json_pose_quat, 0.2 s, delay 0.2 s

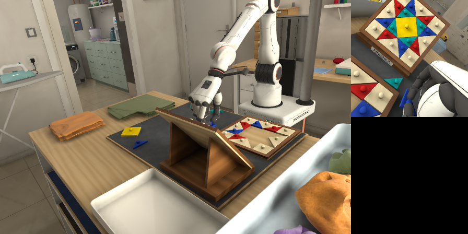R 607 100 56, 0 -1 -100, 99 14 0, 1, tips 24 49 154, 26 80 157, 9 63 95, -14 59 84, -30 58 76. Base. Camera 1250 775 510, -53 -75 -40, -79 61 -10
{"arm": {"position": [0.607, 0.100, 0.056], "rotation": [0.001, 0.656, 0.754, -0.004], "gripper": 0.001, "thumb": [0.024, 0.049, 0.154], "index": [0.026, 0.080, 0.157], "middle": [0.009, 0.063, 0.095], "ring": [-0.014, 0.059, 0.084], "little": [-0.030, 0.058, 0.076]}, "base": [0.000, 0.000, 0.000]}

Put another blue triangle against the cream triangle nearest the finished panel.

{"arm": {"position": [0.589, 0.200, 0.056], "rotation": [-0.002, 0.665, 0.747, -0.001], "gripper": 0.000, "thumb": [0.025, 0.052, 0.153], "index": [0.026, 0.078, 0.155], "ring": [-0.015, 0.060, 0.083], "little": [-0.030, 0.057, 0.076]}}
